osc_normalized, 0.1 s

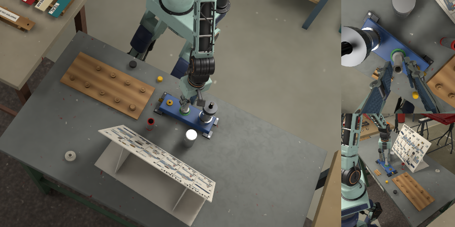R 318 309 115, -1 -1 -100, 92 -39 0, 29. Base. Camera 978 559 1495, -38 -18 -91, -64 75 12

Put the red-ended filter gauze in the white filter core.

[0.017, -0.007, 0.073, -0.001, 0.001, 0.035, 0.54, 0.000, 0.000, 0.000]
